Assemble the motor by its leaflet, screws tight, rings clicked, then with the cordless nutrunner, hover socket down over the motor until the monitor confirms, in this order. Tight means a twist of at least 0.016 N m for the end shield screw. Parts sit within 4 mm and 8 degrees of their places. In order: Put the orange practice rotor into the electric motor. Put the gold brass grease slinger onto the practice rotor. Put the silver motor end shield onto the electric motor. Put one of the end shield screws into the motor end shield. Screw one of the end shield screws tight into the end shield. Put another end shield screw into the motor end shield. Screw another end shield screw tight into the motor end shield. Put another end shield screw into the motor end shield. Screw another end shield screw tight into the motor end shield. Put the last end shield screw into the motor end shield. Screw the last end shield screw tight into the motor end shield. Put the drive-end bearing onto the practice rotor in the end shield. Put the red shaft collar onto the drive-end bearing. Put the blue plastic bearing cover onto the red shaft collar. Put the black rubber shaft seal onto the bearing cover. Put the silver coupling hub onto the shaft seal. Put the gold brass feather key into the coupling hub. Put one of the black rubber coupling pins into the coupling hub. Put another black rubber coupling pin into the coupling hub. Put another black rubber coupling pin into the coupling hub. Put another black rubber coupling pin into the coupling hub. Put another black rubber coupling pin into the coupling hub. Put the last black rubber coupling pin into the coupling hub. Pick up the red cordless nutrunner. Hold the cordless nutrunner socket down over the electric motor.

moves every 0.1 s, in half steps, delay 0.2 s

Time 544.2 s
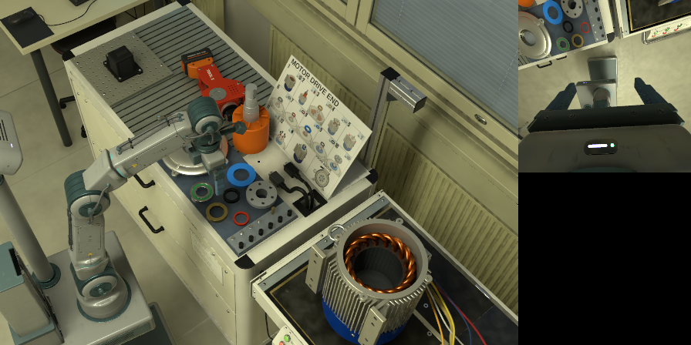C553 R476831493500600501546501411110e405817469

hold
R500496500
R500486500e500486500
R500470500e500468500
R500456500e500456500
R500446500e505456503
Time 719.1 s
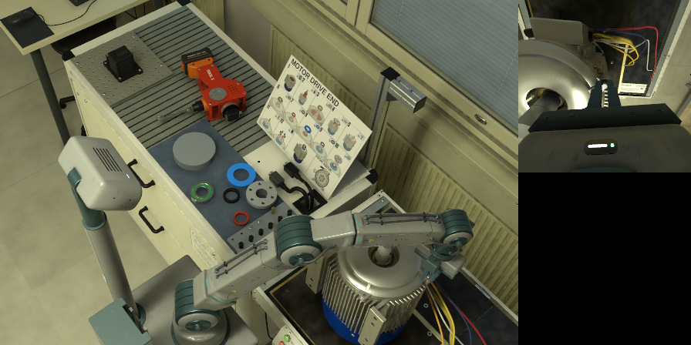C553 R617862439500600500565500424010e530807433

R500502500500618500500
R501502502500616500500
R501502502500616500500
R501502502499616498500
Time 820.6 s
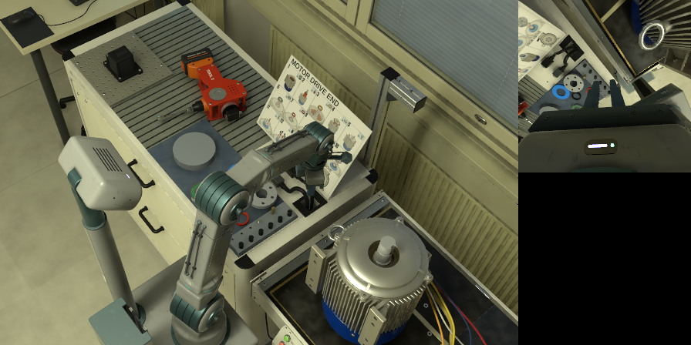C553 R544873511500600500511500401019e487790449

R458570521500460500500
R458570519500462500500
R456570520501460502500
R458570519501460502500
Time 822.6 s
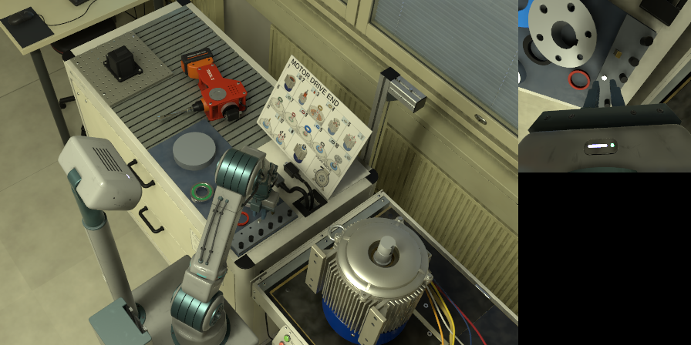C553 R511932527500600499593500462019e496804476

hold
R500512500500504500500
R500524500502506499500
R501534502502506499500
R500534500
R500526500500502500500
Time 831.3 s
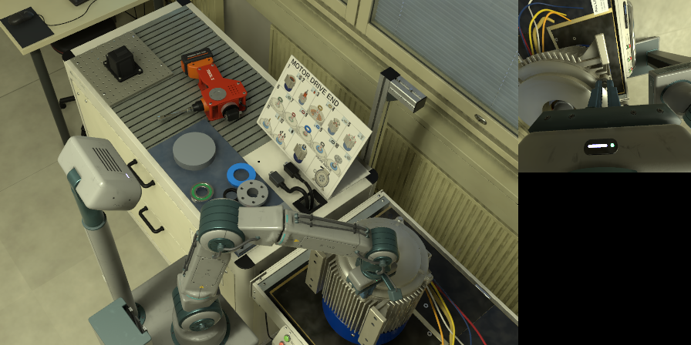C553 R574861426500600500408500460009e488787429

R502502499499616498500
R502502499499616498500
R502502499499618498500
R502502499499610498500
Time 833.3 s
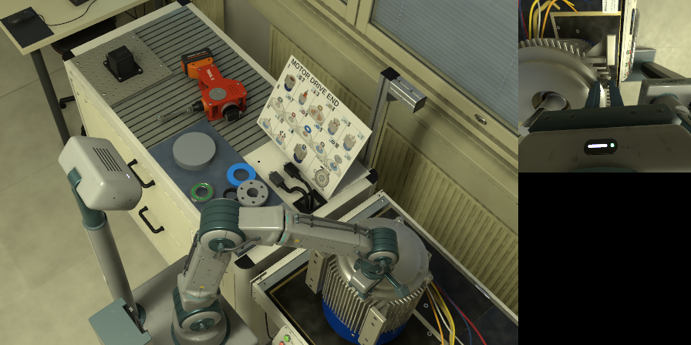C553 R575861426500600500433500426016e488787429

R500500500501384502500
R500500500500384500500
R500500500500384500500
R500500500498382501500
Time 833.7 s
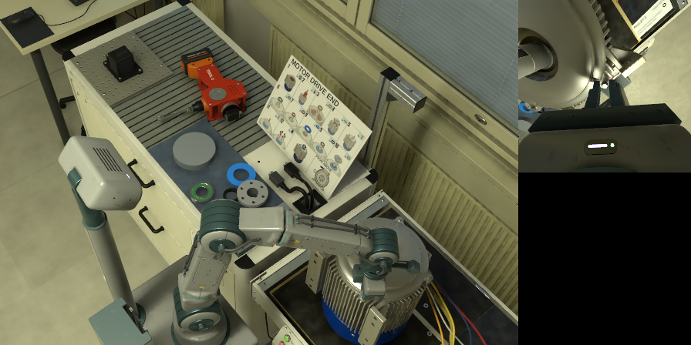C553 R575861426500600501510501401016e489787429

R500500500498382501500
R500500500500384500500
R500500500501384502500
R500500500501384502500
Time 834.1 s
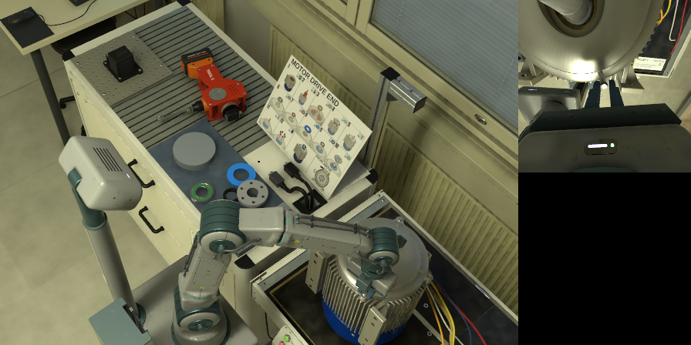C553 R575861426500600500581500441016e488787428

R500500500500384500500
R500500500500384500500
R499500498500382500500
R500500500500398500484
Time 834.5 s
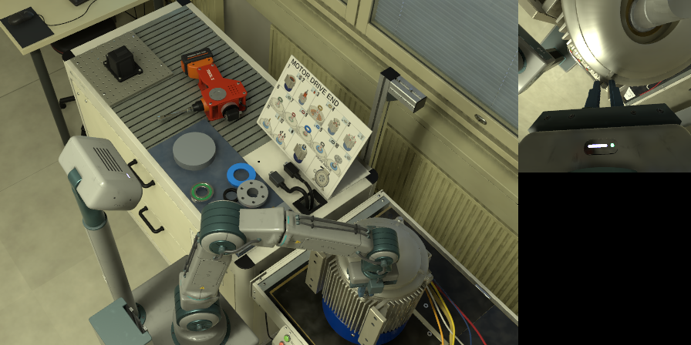C553 R574861426500600500598500520016e489787428

R500500500500476500500
R500500500500562500500
R500500500500608500500
R501500502500616500500
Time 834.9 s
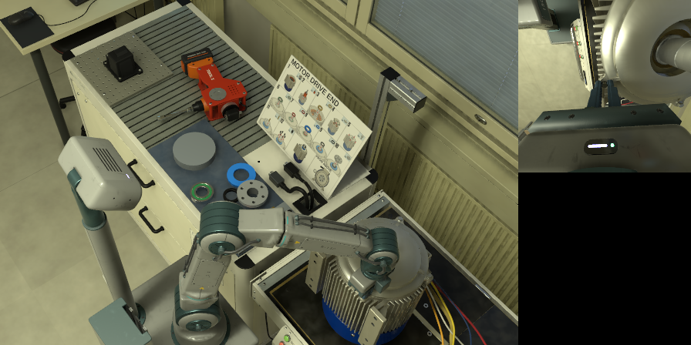C553 R574861426500600500582500558010e488787428

R501500502500616500500
R501500502499616498500
R501500502499618498500
R502500501500618500500
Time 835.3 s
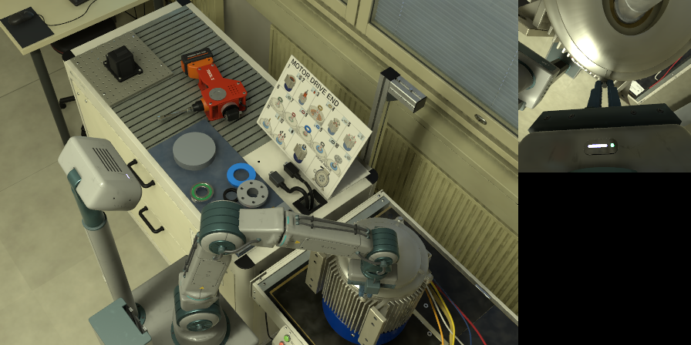C553 R574861426500600500598500479010e489787428

R502500501500616500500
R502500501499616498500
R502500499499616498500
R502500499499616498500
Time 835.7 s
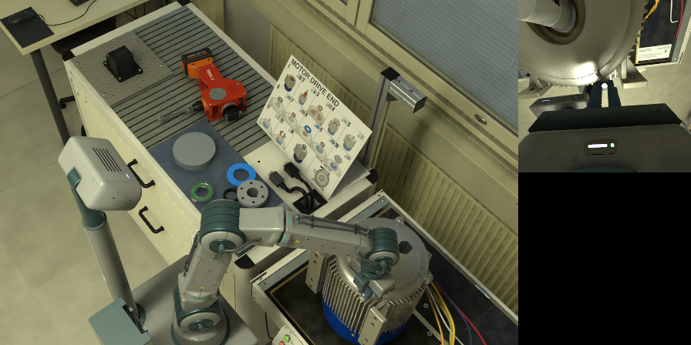C553 R574861426499600500550500413010e489787429

R502500499499618498500
R502500499499618498500
R502500499499616498500
R502500499499616498500
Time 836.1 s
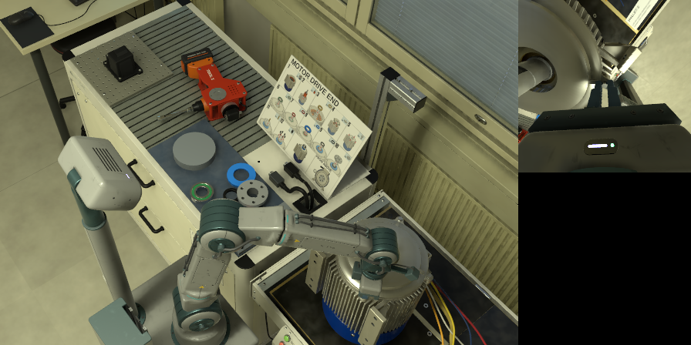C553 R574861426500600500469500405010e488787429

R502500499499618498500
R502500499499618498500
R502500499499616498500
R502500499499616498500
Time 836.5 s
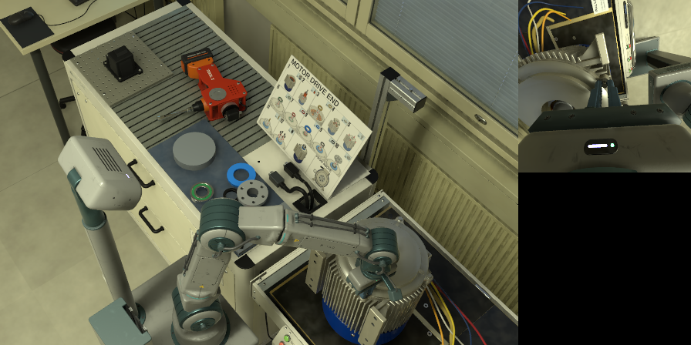C553 R574861426500600500408500460010e488787429

R502500499500616500500
R502500499499618498500
R500500500499618498500
R500500500499608498500
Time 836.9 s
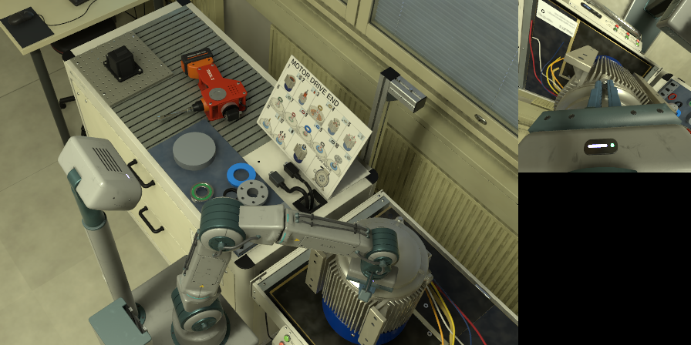C553 R574861426500600501409499541010e489787430

R500500500500570500500
hold
hold
hold
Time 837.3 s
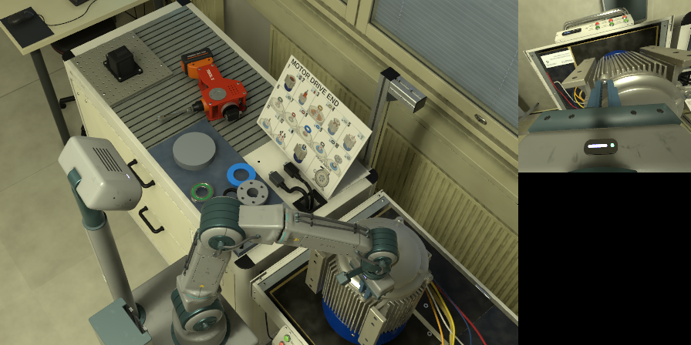C553 R574861426500600500450500586010e488787430

R500500500498454501510
R500500500498408501506
R500500500500386500500
R500500500501384502500
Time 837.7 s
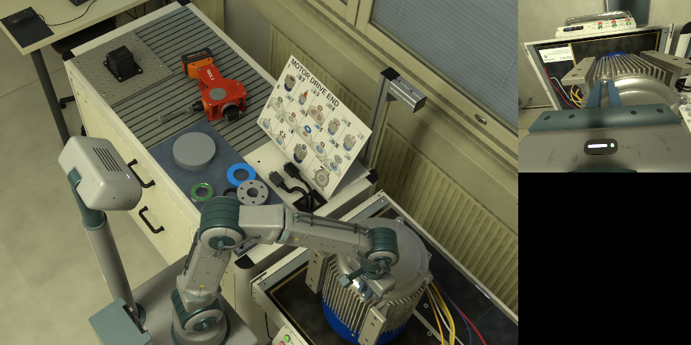C553 R574861426500600500433500574020e488787430

R499500498501382502500
R500500500501382502500
R500500500500384500500
R500500500500384500500
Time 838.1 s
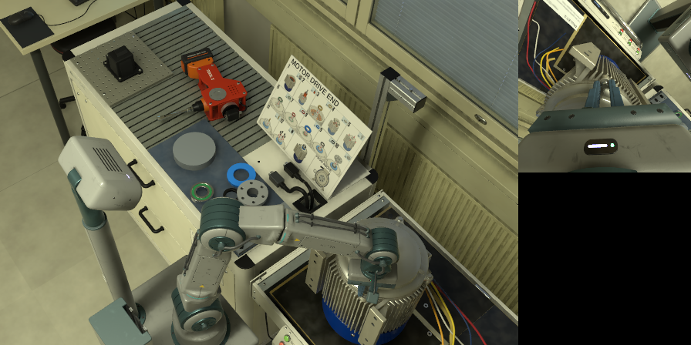C553 R575861426500600500400500500016e489787430

R500500500501384502500
R500500500501384502500
R500500500500384500500
R500500500500382500500
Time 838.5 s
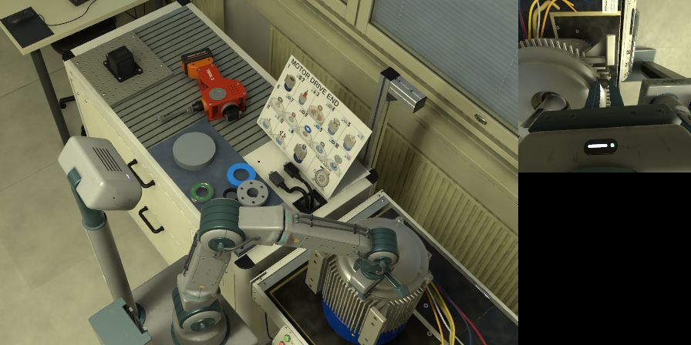C553 R574861426500600500433500426016e488787429

R500498500501382502500
R501500502501384502500
R500500500500384500500
R500500500500384500500
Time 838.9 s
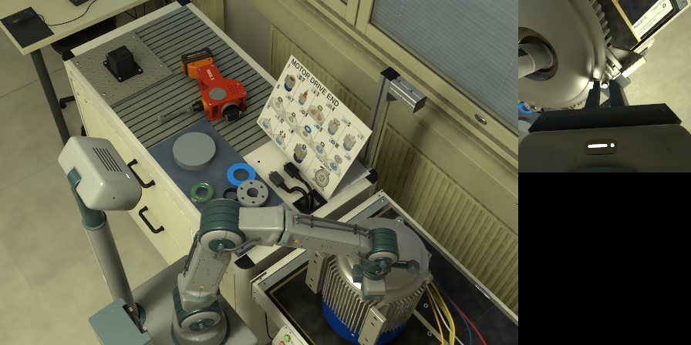C553 R575861426500600500511501401016e489787429

R500500500500384500500
R500500500500384500500
R500500500500382500500
R499500498498382501500
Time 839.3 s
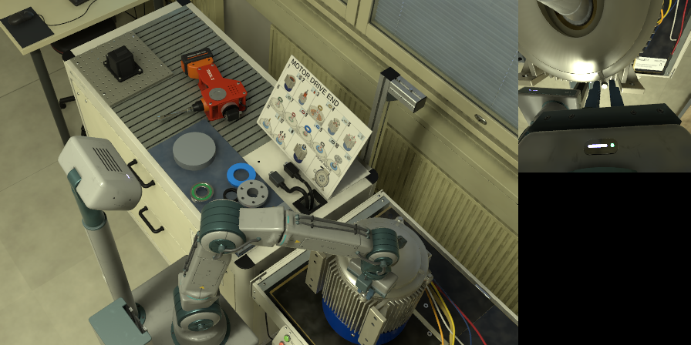C553 R575861426500600501581500441016e489787429

R500500500498384501500
R500500500500384500500
R500500500501384502500
R500500500501398502484
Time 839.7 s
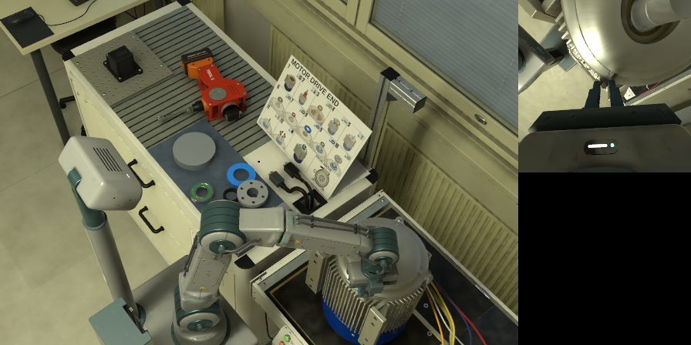C553 R575861426500600500598500520016e489787428

R500500500500476500500
R500500500499560498500
R500500500499608498500
R500500500500618500500
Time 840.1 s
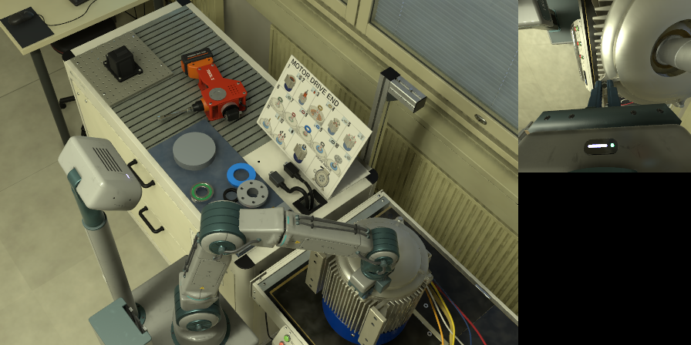C553 R574861426500600500582500558009e489787428

R500500500500618500500
R500500500500616500500
R500500500499616498500
R502500499499616498500
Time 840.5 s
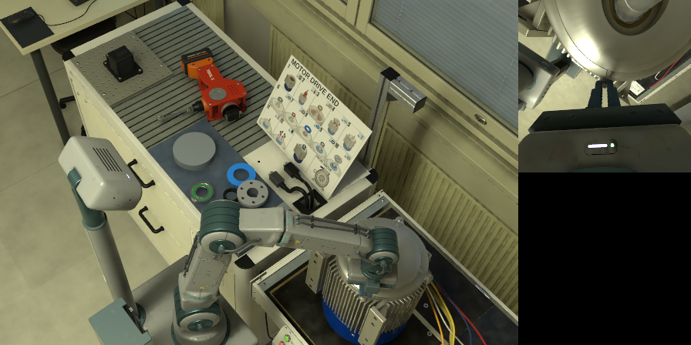C553 R574861426500600500598500479009e489787428

R502500499500616500500
R502500499500618500500
R502500499499618498500
R502500499499616498500
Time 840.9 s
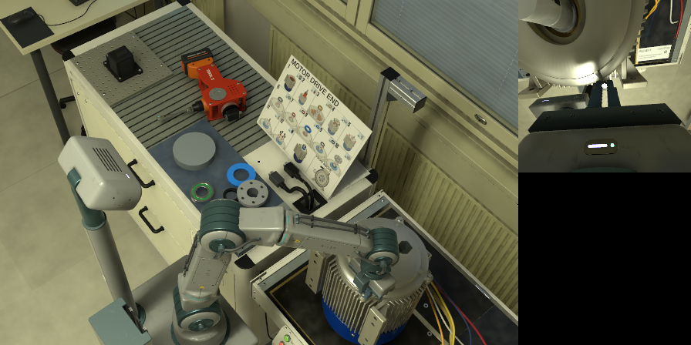C553 R574861426499600500550501413009e489787429

R502500499499616498500
R502500499499618498500
R502500499499618498500
R502500499499616498500
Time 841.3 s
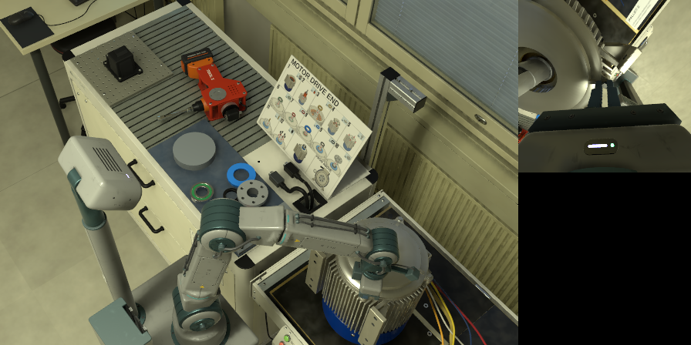C553 R574861426500600500469500405009e489787429

R502500499499616498500
R502500499499616498500
R502500499499616498500
R502500499499618498500
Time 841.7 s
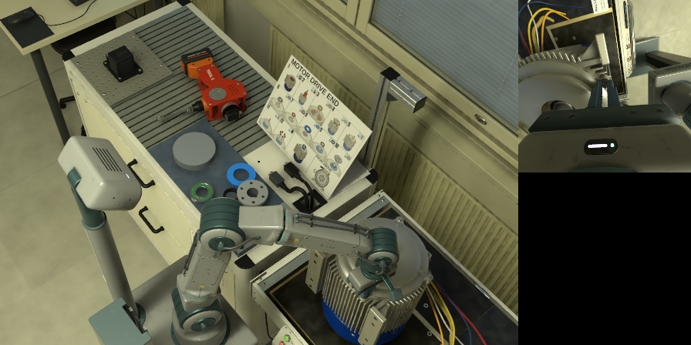C553 R574861426500600500409500459009e489787430

R502500499499618498500
R502500499499616498500
R500500500499616498500
R500500500499610498500
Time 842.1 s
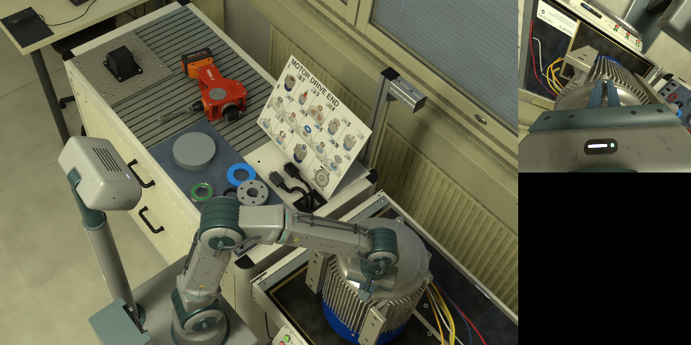C553 R574861426500600500409500541009e489787430

R500500500500570500500
R500500500500528500500
hold
hold
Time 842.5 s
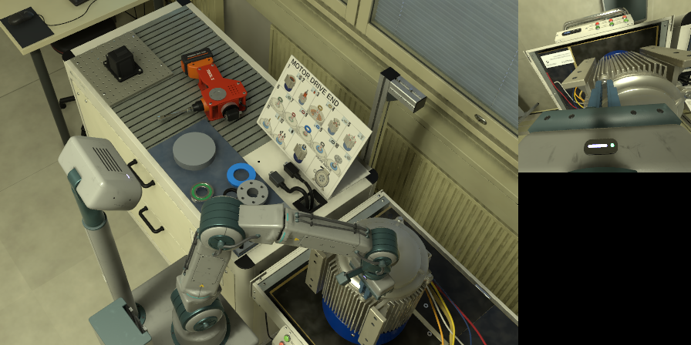C553 R574861426500600500449500586009e488787431

R500500500498452501510
R500500500498406501507
R500500500500386500500
R500500500501384502500
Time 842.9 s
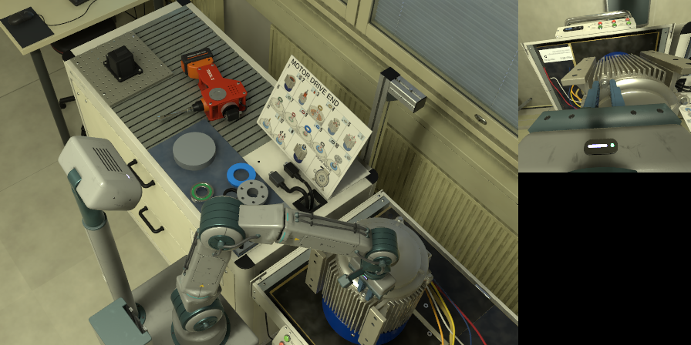C553 R574861426500600500433500574017e488787431

R500500500501384502500
R500500500501384502500
R500500500500384500500
R500500500500382500500
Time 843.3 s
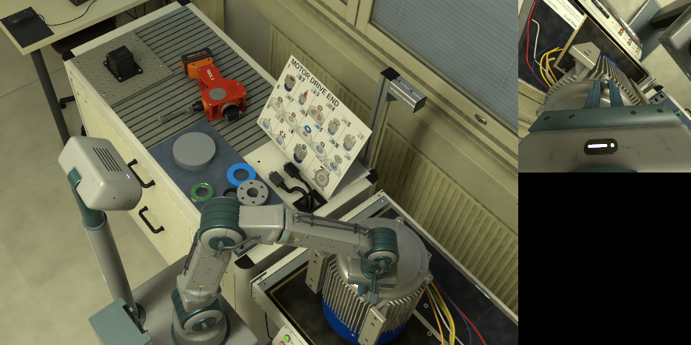C553 R574861426500600500400500500016e489787430

R500500500500382500500
R500500500501384502500
R500500500501384502500
R500500500501384502500
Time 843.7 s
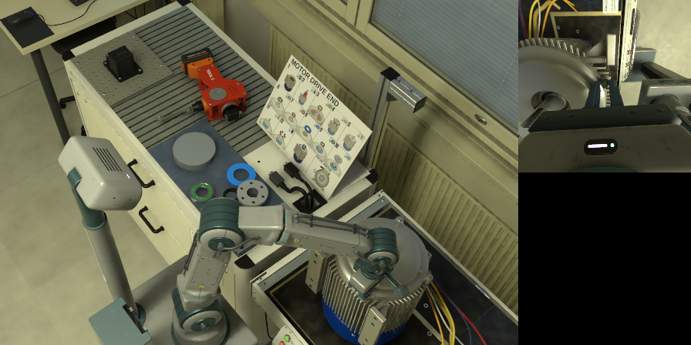C553 R574861426501600500433501426016e488787430

R500500500500384500500
R500500500500384500500
R500500500500382500500
R500500500500382500500
